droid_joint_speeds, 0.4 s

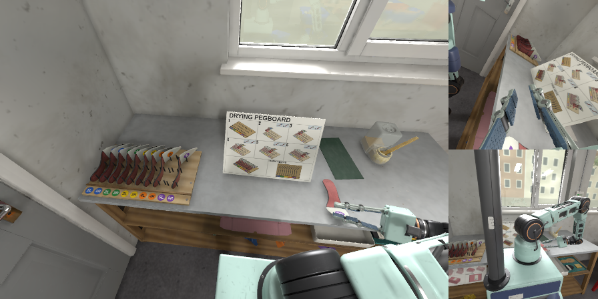R joints 75 68 9 86 31 91 -32, 301 -240 130, 30 91 -28, 64 2 76, 28. Torso joints 408. Base. Head 6 49. Camera -3 143 761, 66 7 -75, 10 -99 0

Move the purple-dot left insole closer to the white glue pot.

[0.00, 0.00, 0.00, 0.01, 0.00, 0.00, 0.00, 0.80, 0.000, 0.004, -0.155, 0.000, 0.00, 0.00]
